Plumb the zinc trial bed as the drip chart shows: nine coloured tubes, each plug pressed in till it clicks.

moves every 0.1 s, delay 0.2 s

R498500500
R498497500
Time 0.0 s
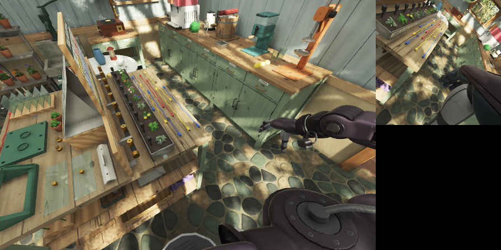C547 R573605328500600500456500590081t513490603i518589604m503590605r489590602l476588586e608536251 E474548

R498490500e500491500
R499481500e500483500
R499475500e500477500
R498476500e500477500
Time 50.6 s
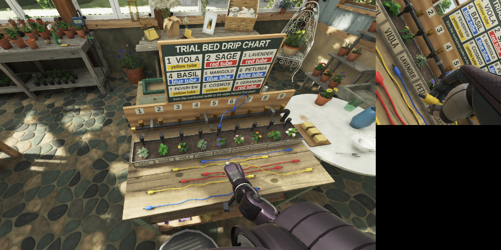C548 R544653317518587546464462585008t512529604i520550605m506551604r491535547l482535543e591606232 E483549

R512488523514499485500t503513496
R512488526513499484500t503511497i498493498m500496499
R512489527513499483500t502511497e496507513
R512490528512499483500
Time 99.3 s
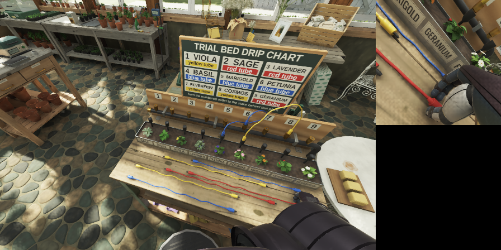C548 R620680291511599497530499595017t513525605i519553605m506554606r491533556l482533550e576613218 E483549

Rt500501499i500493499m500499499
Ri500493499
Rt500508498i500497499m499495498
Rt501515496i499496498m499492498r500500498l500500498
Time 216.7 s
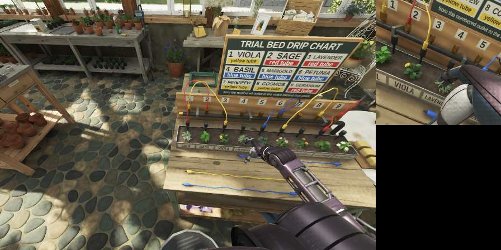C548 R569652340471595512519493598081t513489603i520589604m505590605r492533556l482533550e594605247 E483549

R520526503494497489500
R512525501496498493500
R505519501498499496500
R500511500
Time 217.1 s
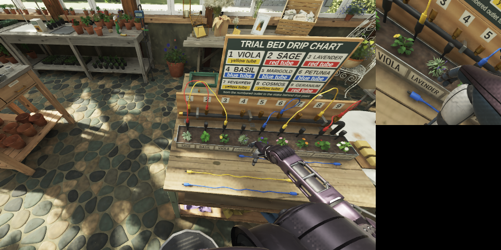C548 R579662341488599502514500599081t513489603i520589604m505590605r492533556l482533550e596602253 E483549

hold
R499500500
hold
hold
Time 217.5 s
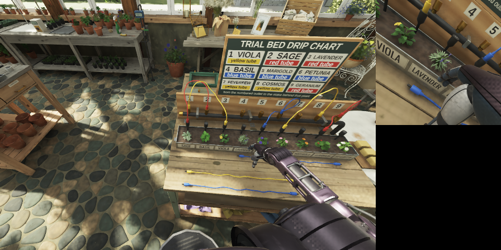C548 R580666341490599501514500599081t513489603i520589604m505590605r492533556l482533550e595603254 E483549

hold
R491507499500499500500
R484515498500498500500
R483522498500498500500
R487524499500498500500
R491523499
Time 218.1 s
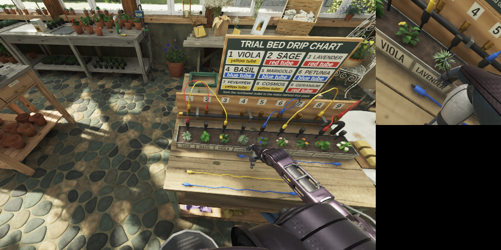C548 R577669341490599501512500599081t513489603i520589604m505590605r492533556l482533550e593605255 E483549

R494519500
R497514500
R497510500
hold
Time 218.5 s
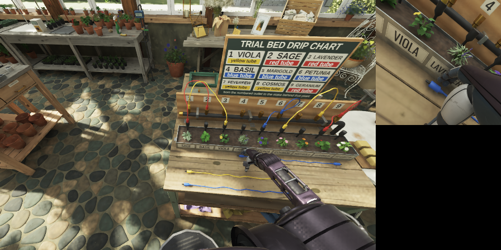C548 R574678341489599501511500599081t513489603i520589604m505590605r492533556l482533550e588610256 E483549

hold
hold
Rt500505502i499490502m500495500
hold
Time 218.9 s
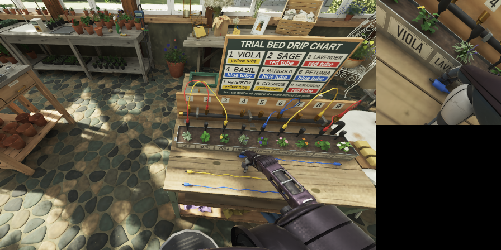C548 R573680341490599501511500599081t513489603i520589604m505590605r492533556l482533550e587611256 E483549

Rt500505501i500492501m500495500
Rt500504500i500495500m500495500
Ri500496500m500495500
Rt500502500i500495500m500495500
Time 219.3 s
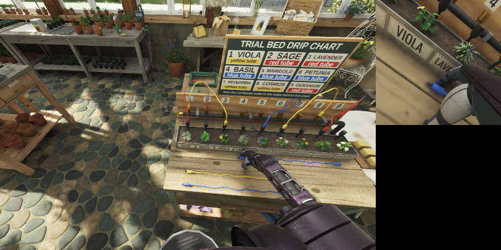C548 R573680341490599501511500599076t513494604i520579606m505585605r492533556l482533550e587611256 E483549

Rt500503500i500495500m500495500
Rt500504500i500496500m500495500
Rt500504500i500495500m500495500
Rt500504500i500495500m500495500
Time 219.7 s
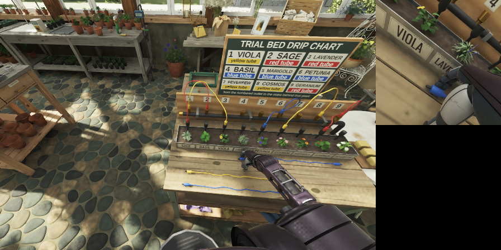C548 R573680341490599501511500599066t513498605i520573605m505579605r492533556l482533550e587611256 E483549

Rt500504500i500495500m500495500
Rt500504500i500495500m500495500
Rt500504500i500495500m500495500
Rt500504500i500495500m500495500
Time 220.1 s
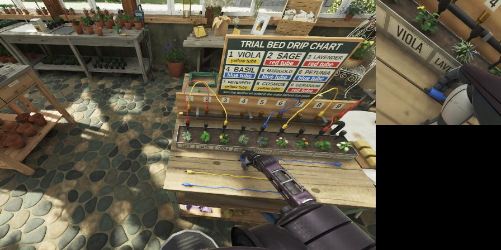C548 R573680341490599501511500599054t513503605i520568605m505572605r492533556l482533550e587611256 E483549

Rt500504500i500495500m500495500
Rt500504500i500495500m500495500
Rt500505500i500495500m500495500
Rt500505500i500494500m500495500
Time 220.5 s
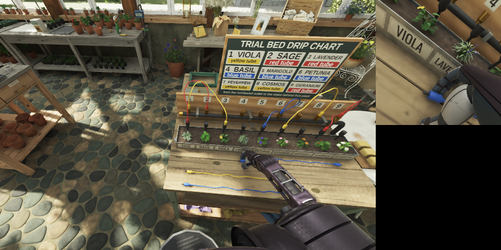C548 R573680341490599501511500599043t513508605i520561605m505566605r492533556l482533550e587611256 E483549

Rt500505500i500494500m500495500
Rt500505500i500494500m500495500
Rt500505500i500494500m500495500
Rt500506500i500494500m500495500
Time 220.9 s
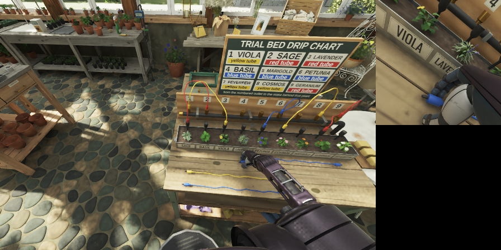C548 R573680341490599501511500599031t513513605i520555606m505560605r492533556l482533550e587611256 E483549

Rt500506500i500494500m500495500
Rt500506500i500494500m500495500
Rt500506500i500494500m500495500
Rt500506500i500496499m500495500
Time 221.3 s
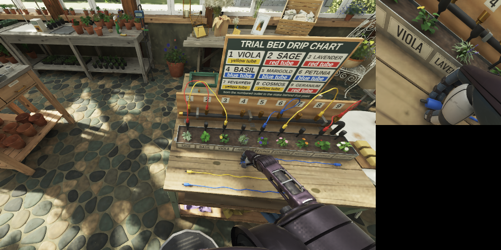C548 R573680341490599501511500599018t513520605i520547606m505553605r492533556l482533550e587611256 E483549

Rt500504499i499496498m500498499
Rt501511497i498495498m500496498r500501498l500500499
Rt502518494i498494497m500495496r500500497l500500498
Rt503521493i498493497m500494497l501500498
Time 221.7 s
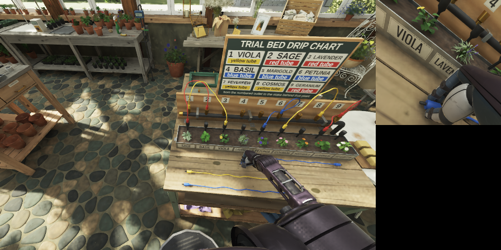C548 R573680341489599501511500599012t512521605i520543606m505549606r492533556l482533550e587611256 E483549

Rr500500498l501500498
Rt503519494r500500498l501500498
Rr500500498l500500498
hold
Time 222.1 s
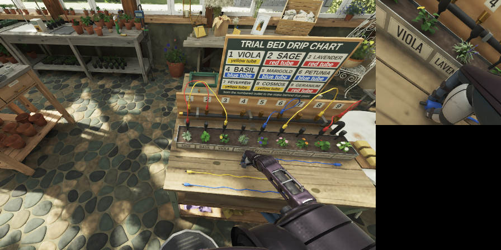C548 R573680341489599501511500599010t512523605i520542606m505548605r492533553l483533548e587611256 E483549

Rr500500498l500500498
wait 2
Rt502510498i499496499m500497499
Rt499500500i500501500m500499500r500500501l500500501
Rt500498500i500502501m500502500
Rt500496500i500505501m500504500
